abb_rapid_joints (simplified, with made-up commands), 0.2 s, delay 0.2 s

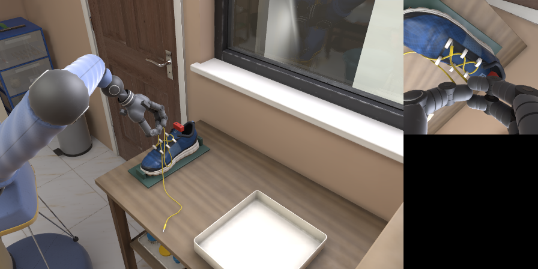R joints 144 36 -119 132 -71 -1 133, 692 -173 183, 59 -6 -80, 56 75 35, 0, tips 0 -9 157, 15 4 159, -15 5 159. Torso joints 399. Base. Camera 374 -1256 961, 33 74 -59, 91 -42 -2
MoveAbsJ [144.1,36.0,-119.1,132.0,-70.7,-1.5,133.1], v10, fine, tool0;
g_MoveTo 0.0;
Set_thumb [0.0,-8.8,157.3];
Set_index [15.2,4.5,158.9];
Set_middle [-15.2,4.8,158.9];
Set_torso [399.4];
Set_base [0.0,0.0,0.0];

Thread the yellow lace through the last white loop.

Set_thumb [0.0,-3.9,154.2];
Set_index [15.2,0.6,156.7];
Set_middle [-15.2,0.9,156.7];
